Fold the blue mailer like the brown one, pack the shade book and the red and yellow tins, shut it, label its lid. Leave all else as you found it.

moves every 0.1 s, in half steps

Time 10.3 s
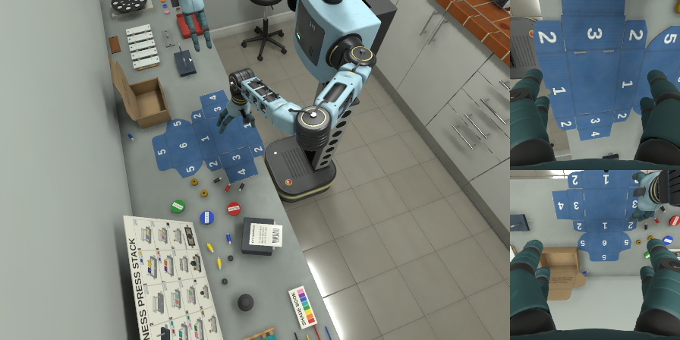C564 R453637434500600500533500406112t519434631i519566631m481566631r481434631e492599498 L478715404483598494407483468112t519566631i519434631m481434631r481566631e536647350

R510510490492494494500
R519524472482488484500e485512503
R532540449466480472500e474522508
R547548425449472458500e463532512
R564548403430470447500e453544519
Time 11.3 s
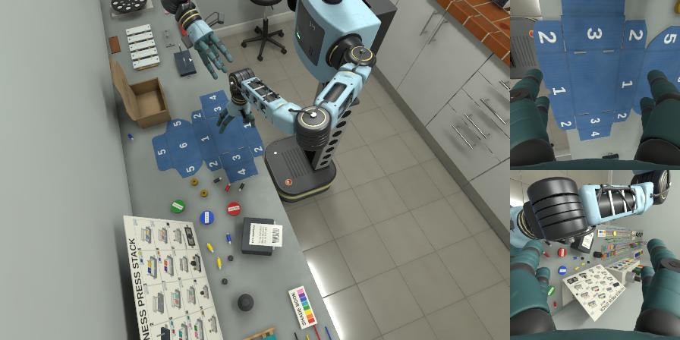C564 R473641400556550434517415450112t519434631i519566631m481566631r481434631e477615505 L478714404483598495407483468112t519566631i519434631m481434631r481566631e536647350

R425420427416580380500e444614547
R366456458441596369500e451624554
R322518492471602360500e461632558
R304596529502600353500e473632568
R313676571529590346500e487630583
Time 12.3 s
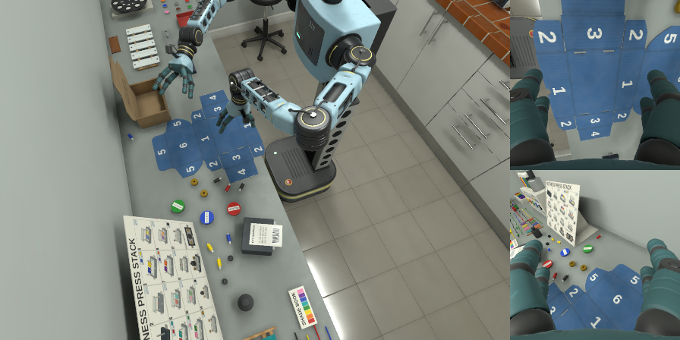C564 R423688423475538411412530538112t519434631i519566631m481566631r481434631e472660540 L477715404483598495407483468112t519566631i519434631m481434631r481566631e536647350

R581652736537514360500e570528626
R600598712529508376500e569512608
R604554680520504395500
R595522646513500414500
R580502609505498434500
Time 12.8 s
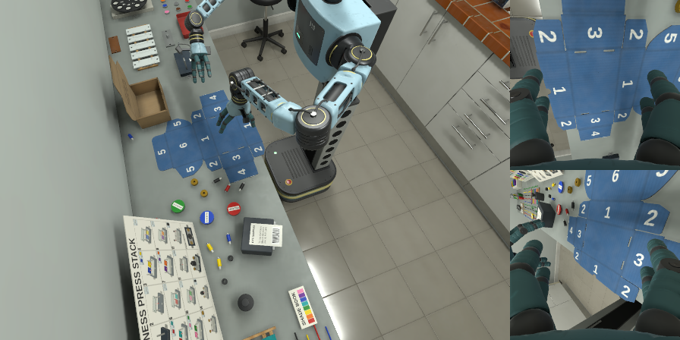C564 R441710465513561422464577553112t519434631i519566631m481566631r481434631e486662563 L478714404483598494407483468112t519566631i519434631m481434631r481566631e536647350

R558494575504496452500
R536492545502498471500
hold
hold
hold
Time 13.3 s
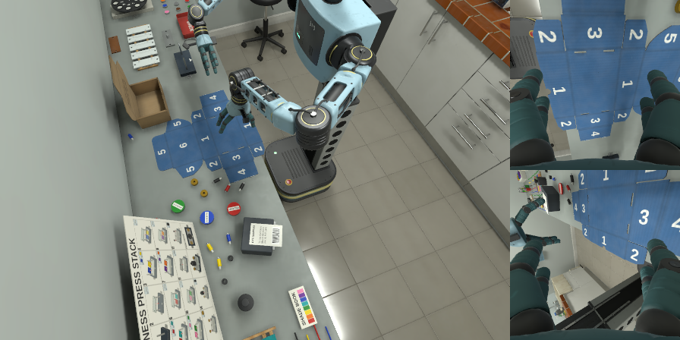C564 R449709475527557422481582554112t519434631i519566631m481566631r481434631e490661568 L477714404484598494407483468112t519566631i519434631m481434631r481566631e536647350

hold
hold
hold
R506498499
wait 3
E499500
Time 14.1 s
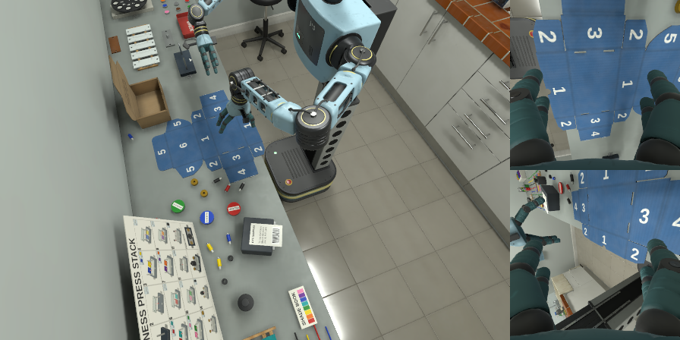C564 R449709475527557423481582554112t519434631i519566631m481566631r481434631e490661568 L477714404484598494407483468112t519566631i519434631m481434631r481566631e536647350

E486507
E462518
E438530
E429533
R503498499 E444527
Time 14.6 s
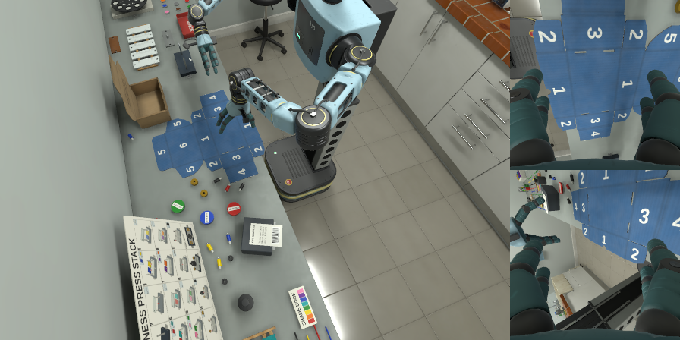C564 R449709475527557423481582554112t519434631i519566631m481566631r481434631e490661568 L477714404484598494407483468112t519566631i519434631m481434631r481566631e536647350

hold
hold
hold
hold
hold
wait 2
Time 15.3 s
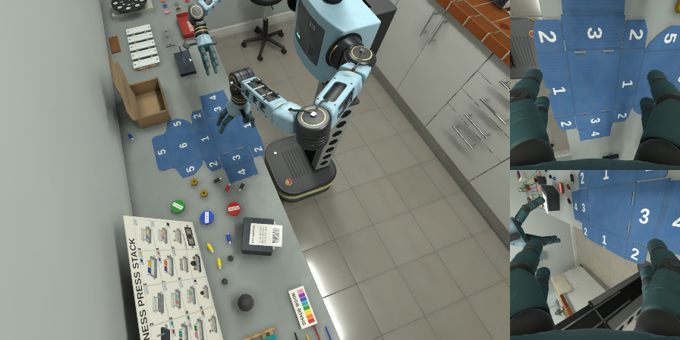C564 R449709475527557423481582554112t519434631i519566631m481566631r481434631e490661568 L477714404484598494407483468112t519566631i519434631m481434631r481566631e536647350

B504500500
B513500501
B519500501
B516500501
hold
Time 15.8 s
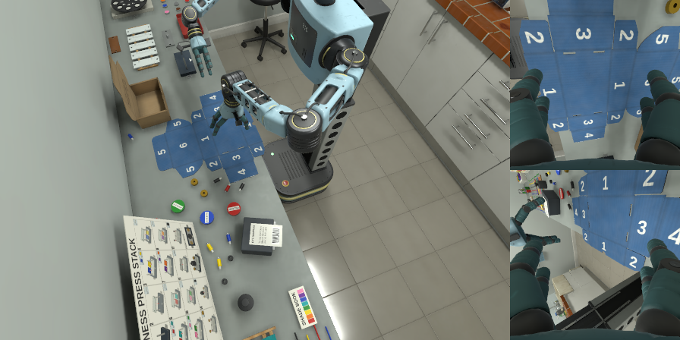C564 R442710473527557423482582554112t519434631i519566631m481566631r481434631e484661566 L470715401484599495407483467112t519566631i519434631m481434631r481566631e531647348

hold
hold
hold
hold
hold
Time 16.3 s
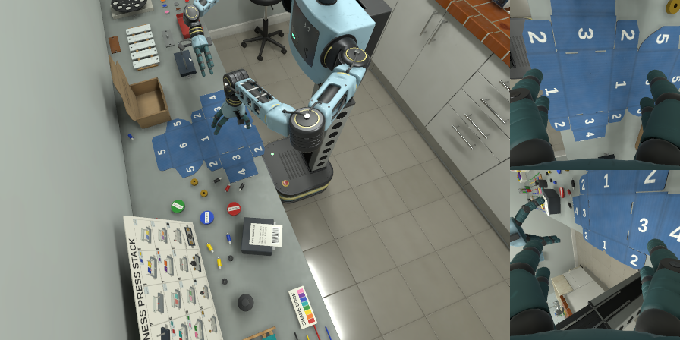C564 R445709473527557423481582554112t519434631i519566631m481566631r481434631e484661566 L473714402483598494407482468112t519566631i519434631m481434631r481566631e531647348

hold
hold
hold
L474520531503500492500
L439544559505498485500
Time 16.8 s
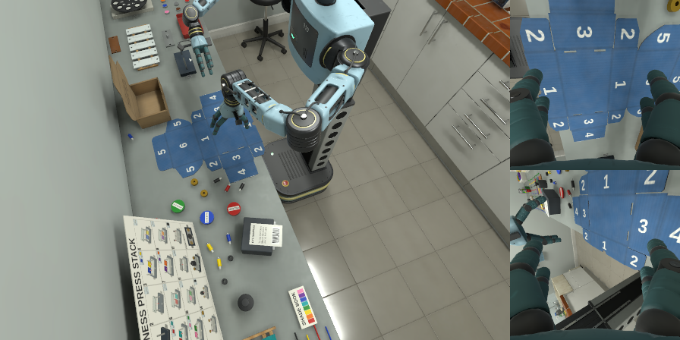C564 R444709473527558423481582554112t519434631i519566631m481566631r481434631e484661566 L470716404486599495407485467112t519566631i519434631m481434631r481566631e530648349

L412574579507498479500
L409592582507498479500
L426612571508498484500
L449628554506500489500
L477634530504500495500e471570570
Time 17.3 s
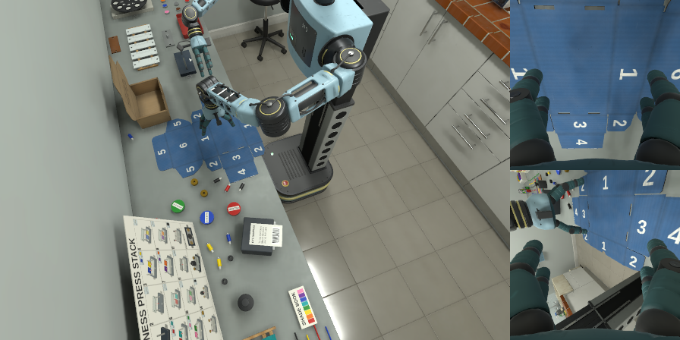C564 R443709473527557423481582554112t519434631i519566631m481566631r481434631e484661566 L454737418500600500406500466112t519566631i519434631m481434631r481566631e512659369

L494628511e486562550
L502600501
L503568497
L503536497
hold
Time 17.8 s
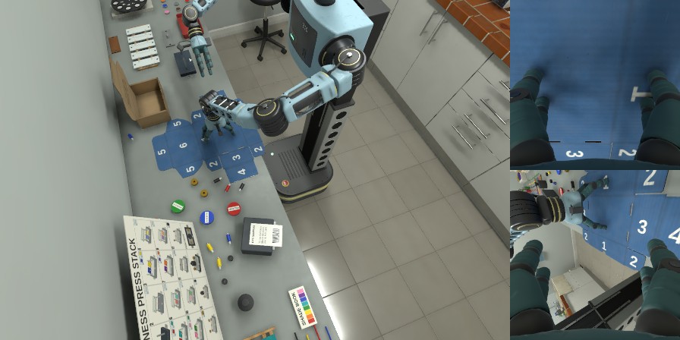C564 R444709473527557423481582554112t519434631i519566631m481566631r481434631e484661566 L454753419500600500406500466112t519566631i519434631m481434631r481566631e510669376

hold
hold
hold
R486524493t500512500i500488500m500488500r500512500 L529504508
R471548486500502500500 L555504518500502500500
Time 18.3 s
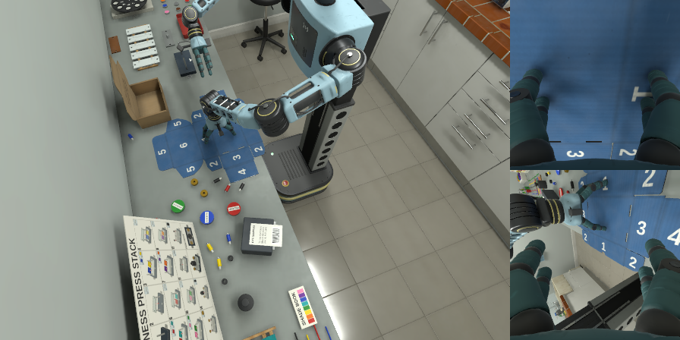C564 R443710473527557423481582554111t519437632i519564631m481564631r481436631e484661566 L454753419500600500406500466112t519567631i519434631m481434631r481567631e511669375

R458568481t500511500i500489500m500489500r500511500 L577506529
R454574480500504500500t500510499i500490499m500490499r500510499 L583506536500504500500
R454574480t500511500i500489500m500489500r500511500 L577504551500506500500
R458572481502504501500t500511500i500489500m500489500r500511500 L568504560500506500500t500498501r500498501
R469550487t500512500i500488500m500488500r500512500 L548504551
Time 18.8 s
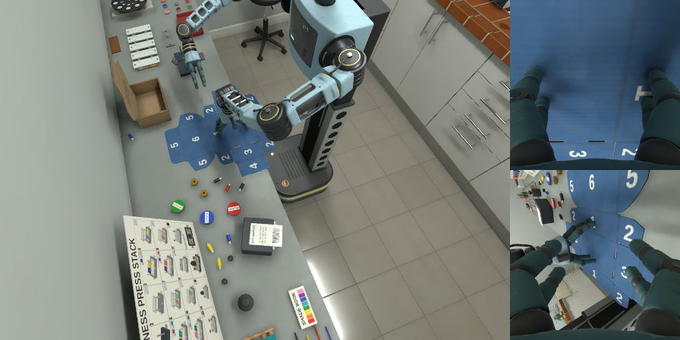C564 R433726469526557422483582554071t519457631i519545631m481545631r481456631e478669556 L469753428500600500405500469112t519567631i519434631m481434631r481567631e513669371

R484528492t500512500i500489500m500489500r500511500 Le493500513
Rt500512500i500489500m500489500r500511500 L513506511500502500500r500498501
Rt500505500i500490500m500490500r500510500
Rt500504500i500495500m500495500r500505500
Rt500501500i500499500m500499500r500501500 Lr500497501
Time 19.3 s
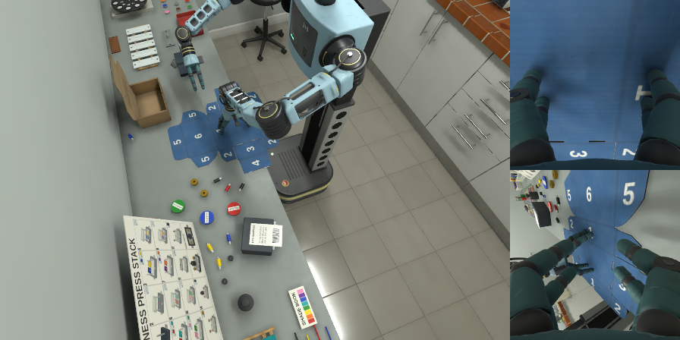C564 R431728468525558422483582555046t519469631i519532631m481532631r481468631e477671553 L471753431500600500405500470112t519566631i519434631m481434631r481567631e512668373

R495504496t500511498i500486497m500486497r500514497 L512490502499500502500
R484516492t500506499i500491498m500491498r500509498 L527464507499500504500
R475528487t500499500i500499500m500499500r500501500 L557448518496498511500
R471532481499498502500 L593450531493498521500r500501500
R474536478 L607474540490498528500t500501499
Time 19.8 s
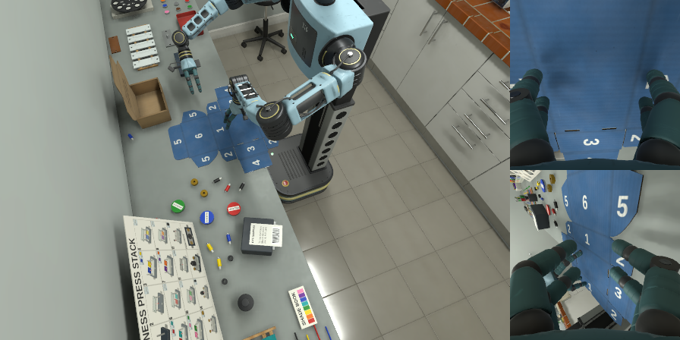C564 R427733466526557422482582554039t519472631i519527631m481527631r481473631e475674548 L481747434492600497405492469112t519565632i519434631m481434631r481565632e513665370

R478538479 L589504542491498533500
R481542481 L556526535492498529500
R485546482 L525538519495500521500
R490550486 L508536507495500513500
R494556492
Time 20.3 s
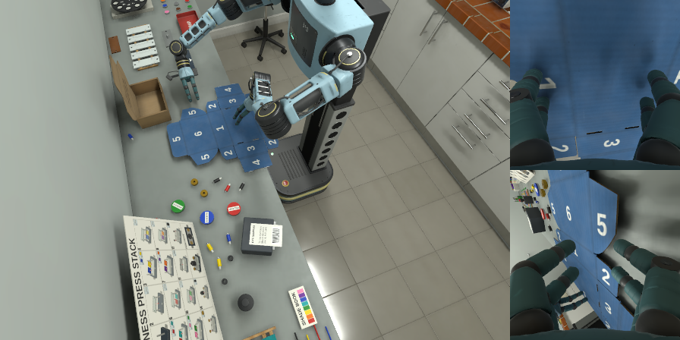C564 R423742463526557422482582554041t519471631i519528631m481528631r481472631e472679537 L489752439476597492408474469112t519566631i519434631m481434631r481566631e512669373

R502546482502500501500
R515524459
R525504435e493502476
R529496423e495500479
R530496422e493500476
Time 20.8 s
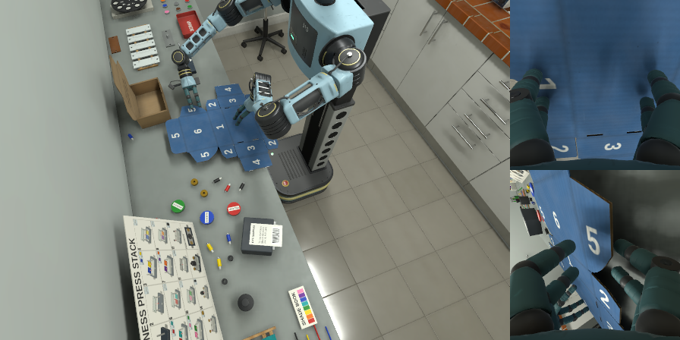C564 R426746453526558423482582555041t519471631i519528631m481528631r481472631e471681531 L489752439475597492409474469112t519566631i519434631m481434631r481566631e512670374

R529498423
R525498437
R517496459
hold
hold
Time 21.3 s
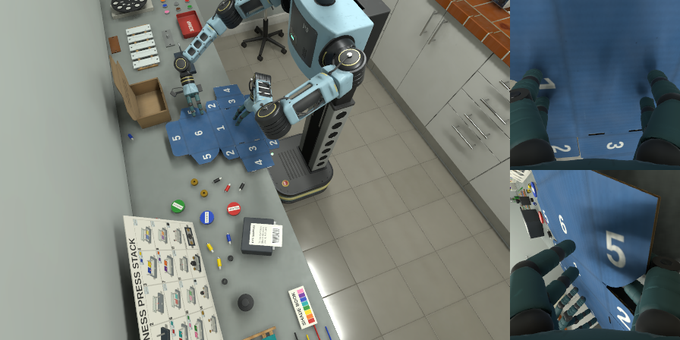C564 R429746443526558423482582555041t519471631i519529631m481528631r481472631e471682527 L489752439475597492409474469112t519566631i519434631m481434631r481566631e512670374

hold
hold
Li500501500
L503500499
L501500496
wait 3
Ri500499500m500499500r500501500 L499488478504500489500
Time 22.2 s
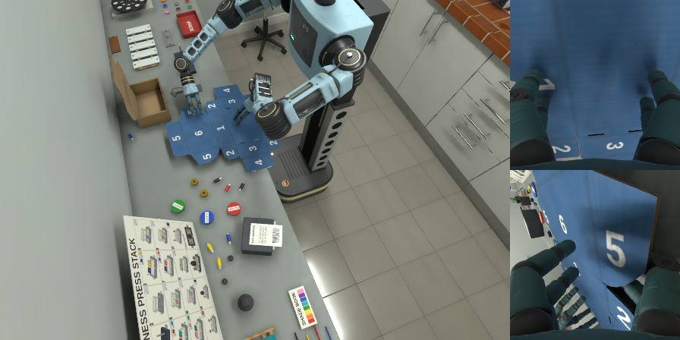C564 R429746443526558423482582555041t519471631i519529631m481528631r481472631e471682527 L489753439475597492409474469112t519566631i519434631m481434631r481566631e512670373

Rt500508498i500488497m500488497r500512497 L498476459508500477500
Rt500518494i500472490m500472490r500528490 L504474436509500474500
Rt500527489i500461480m500460480r500539480 L513484426509500475500
R504498499t500495502i500508502m500508502r500492502 L514506441508500477500
R506498502497500503500t500486505i500521507m500521506r500479507 L510524465508500477500e516498480
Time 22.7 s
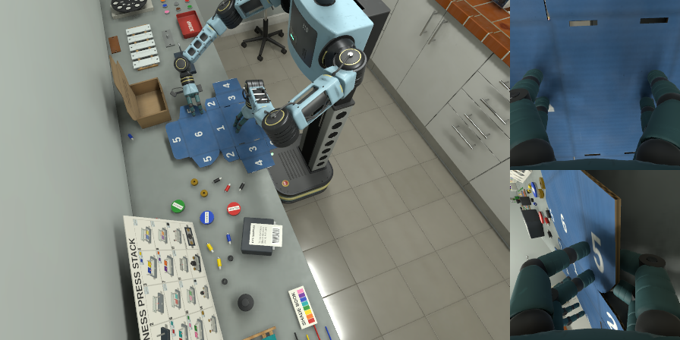C564 R429746443526558423482582555002t519487626i519506624m481508625r481492625e471682527 L490750428491600497406490468112t519566631i519434631m481434631r481566632e518665363

R513490507488500523500t500482506i500526508m500525507r500476507 L505536487508500477500
R519480513475498546500t500493502i500512503m500518503r500488503 L501536498507500481500
R529460519463496561500t500499501i500504501m500510502r500497501 L502528501505500487500r500499500
R539444522456494563500t500502500i500499500r500502500 Lt500499501
R547436523455490560500i500497500m500496500 Li500499500
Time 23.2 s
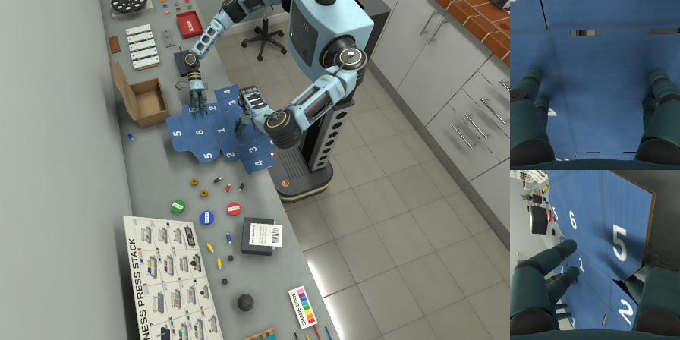C564 R433741445512549414457581540041t519473632i519530632m481536633r481473631e477684542 L491754426500600501405501468112t519569630i519434631m481434631r481569630e518666362

R551436524454488558500i500495500m500491499 Lt500497502r500496501
R558444527454484558500i500494499m500490498 Lt500496502
R568452530454482558500i500494499m500489498 Lt499496502r500495502
R576462531457480561500m500488498e581542541 Lt499495502r500495502
R580472533458480566500i500498500m500488498e585546530 Lr500494502
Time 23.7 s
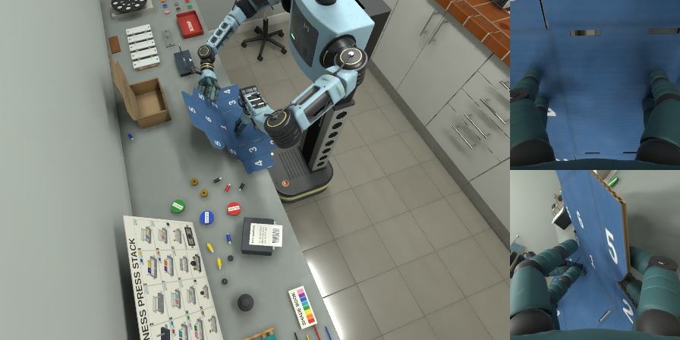C564 R445730451507523403423563510035t519473632i519525631m481532632r481474631e491690555 L491754426500600500405500468112t519568630i519433631m481433631r481568630e518666363

R582488533463480569500i500501500m500487498e584546521 Li500501501m500501501r500494503
R578500530465482568500m500488497e582546508 Lt499495502m500502501
R558506521476486549500m500489497e561536501
R534504512486492527500i500501500m500490498 Lt499495502r500494503
Rm500492498 Lt500494502
